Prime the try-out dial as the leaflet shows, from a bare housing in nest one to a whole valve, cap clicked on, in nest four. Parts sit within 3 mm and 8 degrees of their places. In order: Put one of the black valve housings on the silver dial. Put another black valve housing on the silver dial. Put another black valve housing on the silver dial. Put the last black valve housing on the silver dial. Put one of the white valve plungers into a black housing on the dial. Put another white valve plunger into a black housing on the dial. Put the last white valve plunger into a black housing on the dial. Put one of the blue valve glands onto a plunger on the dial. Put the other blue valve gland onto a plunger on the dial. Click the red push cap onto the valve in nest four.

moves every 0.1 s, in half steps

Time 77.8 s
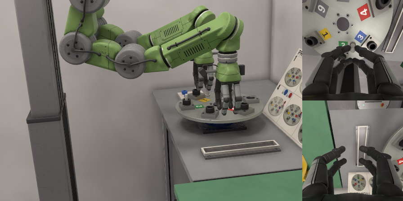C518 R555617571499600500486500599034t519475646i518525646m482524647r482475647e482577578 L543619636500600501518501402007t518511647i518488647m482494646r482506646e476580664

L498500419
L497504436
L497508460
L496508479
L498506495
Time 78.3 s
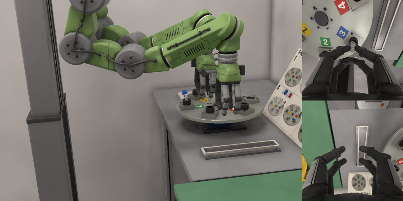C518 R555617571499600500486500599034t519475646i518525646m482524647r482475647e482577578 L543620620500600501518501402007t518511647i518488647m482494646r482506646e479580657

hold
L497500501
hold
hold
hold
L499508504
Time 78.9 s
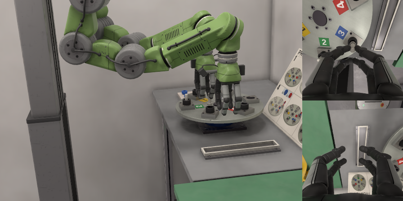C518 R555617571499600500486500599034t519475646i518525646m482524647r482475647e482577578 L543621620500600500518500402007t518511647i518488647m482494646r482506646e479580657

L499518504
L497526503
L497530501
L497528501
L497520501
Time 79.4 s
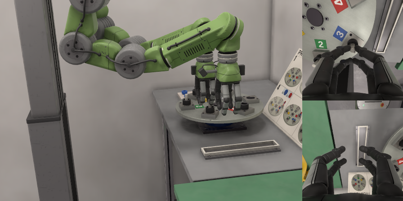C518 R555617571499600500486500599034t519475646i518525646m482524647r482475647e482577578 L543627620500600500518500402007t518511647i518488647m482494646r482506646e478584657

L497510503
Le499482502
Re502502501 Le499482502
hold
hold
